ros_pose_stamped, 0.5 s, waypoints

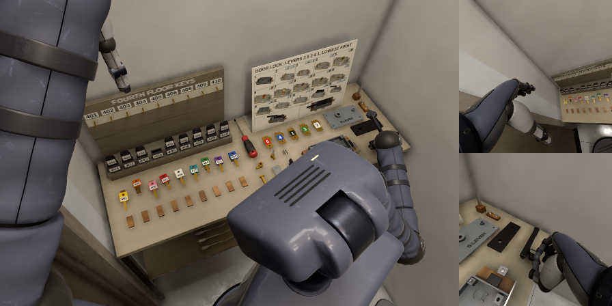R 120 -703 67, 29 -12 -95, -38 -93 0, 0, tips 17 37 106, 19 52 108, 7 44 67, -10 41 61, -21 41 55. L 412 48 762, 0 0 -100, -100 0 0, 96, tips 15 12 123, 21 -106 124, 4 -106 125, -13 -107 122, -28 -104 102. Base. Camera 53 176 1061, 37 -40 -84, -73 -69 1
right_pose: {position: {x: 0.1196, y: -0.7025, z: 0.0669}, orientation: {x: 0.969, y: -0.189, z: 0.155, w: 0.030}}
right_gripper: {position: 0.0000}
right_thumb: {thumb_x: 0.0175, thumb_y: 0.0365, thumb_z: 0.1056}
right_index: {index_x: 0.0191, index_y: 0.0521, index_z: 0.1075}
right_middle: {middle_x: 0.0066, middle_y: 0.0435, middle_z: 0.0674}
right_ring: {ring_x: -0.0097, ring_y: 0.0407, ring_z: 0.0605}
right_little: {little_x: -0.0215, little_y: 0.0405, little_z: 0.0547}
left_pose: {position: {x: 0.4123, y: 0.0478, z: 0.7619}, orientation: {x: 0.707, y: -0.707, z: 0.000, w: 0.000}}
left_gripper: {position: 0.0960}
left_thumb: {thumb_x: 0.0150, thumb_y: 0.0120, thumb_z: 0.1231}
left_index: {index_x: 0.0211, index_y: -0.1057, index_z: 0.1242}
left_middle: {middle_x: 0.0040, middle_y: -0.1062, middle_z: 0.1253}
left_ring: {ring_x: -0.0125, ring_y: -0.1069, ring_z: 0.1215}
left_little: {little_x: -0.0281, little_y: -0.1044, little_z: 0.1022}
base: {forward: 0.0000, left: 0.0000, turn_left: 0.000}

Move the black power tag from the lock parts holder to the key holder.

right_pose: {position: {x: 0.1211, y: -0.6999, z: 0.1119}, orientation: {x: 0.970, y: -0.184, z: 0.155, w: 0.028}}
right_thumb: {thumb_x: 0.0177, thumb_y: 0.0380, thumb_z: 0.1050}
right_index: {index_x: 0.0195, index_y: 0.0502, index_z: 0.1062}
right_middle: {middle_x: 0.0065, middle_y: 0.0435, middle_z: 0.0677}
right_ring: {ring_x: -0.0098, ring_y: 0.0408, ring_z: 0.0605}
right_little: {little_x: -0.0212, little_y: 0.0406, little_z: 0.0547}
left_pose: {position: {x: 0.4123, y: 0.0481, z: 0.7617}, orientation: {x: 0.707, y: -0.707, z: 0.000, w: 0.000}}
base: {forward: 0.0001, left: 0.0000, turn_left: 0.000}
